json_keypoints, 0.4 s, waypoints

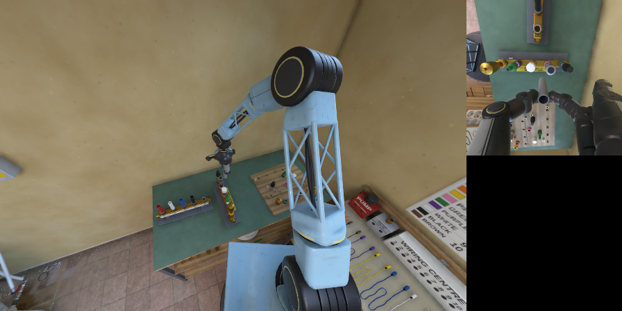R 619 294 339, 5 2 -100, 93 37 5, 15, tips 0 -22 175, 30 103 174, 0 16 177, -30 100 175. Base. Head 3 47. Camera 19 208 1103, 68 4 -73, 5 -100 0
{"arm": {"points": [612.8, 292.3, 458.5, 602.4, 287.6, 337.8, 634.8, 300.7, 339.5], "thumb": [0.0, -21.9, 174.8], "index": [30.3, 102.7, 173.6], "middle": [0.0, 16.3, 176.8], "ring": [-30.3, 99.8, 174.7]}, "base": [0.0, 0.0, 0.000], "head": [0.054, 0.820]}

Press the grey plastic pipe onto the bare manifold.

{"arm": {"points": [562.1, 378.4, 461.7, 557.9, 376.6, 341.4, 576.7, 384.2, 342.3], "thumb": [0.0, -4.0, 167.6], "index": [30.3, 108.0, 169.9], "middle": [0.0, -12.1, 162.3], "ring": [-30.3, 99.6, 174.8]}}
